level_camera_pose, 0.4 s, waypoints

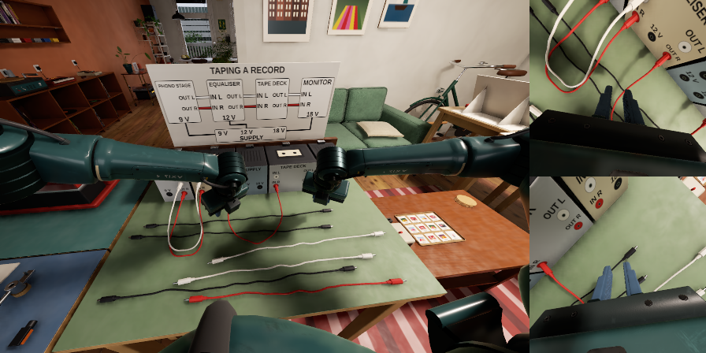R 177 403 395, 16 91 38, 91 1 -41, 21. L -128 404 355, -28 91 29, 74 1 68, 21. Base. Camera 480, 0 62 79, 100 0 0
R544601349516591538591501459021 L468601339472591529574501568021 B500500500

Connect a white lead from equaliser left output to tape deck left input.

R562602341531591529569501427021 L468603327461591515539502592021
